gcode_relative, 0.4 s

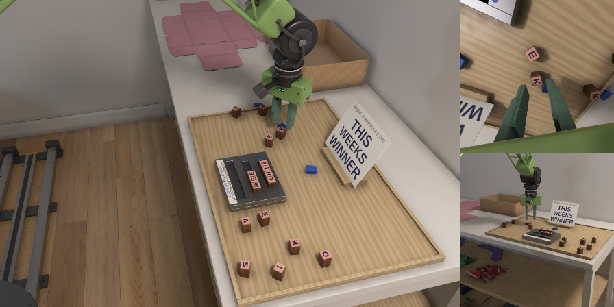R 992 125 48, 0 0 -100, -65 76 -1, 30. Camera 725 -653 651, 13 75 -65, 98 -17 -1

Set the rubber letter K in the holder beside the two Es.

G91 G1 X-0.4 Y-0.5 Z-12.1
